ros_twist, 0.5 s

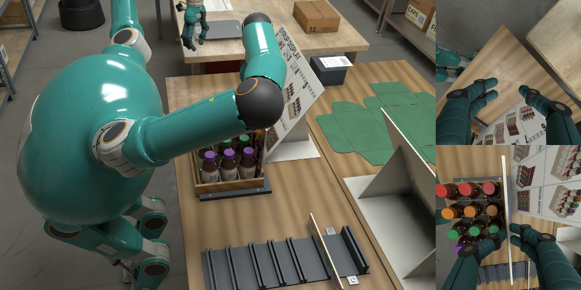R 428 -50 220, 8 0 -100, 100 -2 8, 2, tips 0 -10 146, 12 9 147, -12 9 147. L 314 395 193, 1 0 -100, 75 66 0, 35, tips 0 26 146, 12 -26 147, -12 -25 146. Base. Camera 171 -882 856, 13 73 -67, 99 -16 1

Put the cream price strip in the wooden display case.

right_twist: {linear: {x: 0.016, y: -0.058, z: 0.076}, angular: {x: 0.00, y: 0.00, z: 0.00}}
right_gripper: {position: 0.013}
right_thumb: {thumb_x: 0.000, thumb_y: -0.010, thumb_z: 0.000}
right_index: {index_x: 0.000, index_y: 0.009, index_z: 0.000}
right_middle: {middle_x: 0.000, middle_y: 0.008, middle_z: 0.000}
left_twist: {linear: {x: 0.000, y: 0.000, z: 0.000}, angular: {x: 0.00, y: 0.00, z: 0.00}}
left_gripper: {position: 0.035}
left_thumb: {thumb_x: 0.000, thumb_y: 0.000, thumb_z: 0.000}
left_index: {index_x: 0.000, index_y: 0.000, index_z: 0.000}
left_middle: {middle_x: 0.000, middle_y: 0.000, middle_z: 0.000}
cmd_vel: {linear: {x: 0.000, y: 0.000}, angular: {z: 0.000}}
